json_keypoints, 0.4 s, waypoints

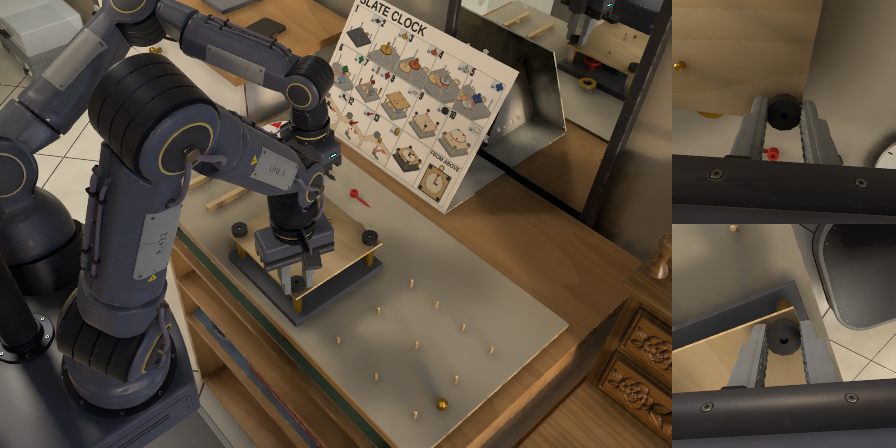R 346 -200 96, 0 0 -100, -96 28 0, 25. L 505 -39 97, 0 0 -100, -6 100 0, 25. Base. Camera -46 -748 914, 46 53 -71, 76 -65 1
{"right": {"points": [346.2, -200.4, 216.1, 367.8, -206.3, 96.0, 324.4, -193.7, 96.1]}, "left": {"points": [505.4, -38.8, 217.2, 504.1, -16.6, 97.1, 506.8, -61.7, 97.2]}, "base": [0.0, 0.0, 0.000]}

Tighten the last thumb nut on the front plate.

{"right": {"points": [346.3, -200.2, 215.5, 367.8, -220.8, 95.5, 324.7, -178.7, 95.6]}, "left": {"points": [505.2, -38.0, 216.4, 517.5, -11.0, 96.3, 492.3, -65.6, 96.5]}, "base": [-0.1, -0.1, 0.000]}
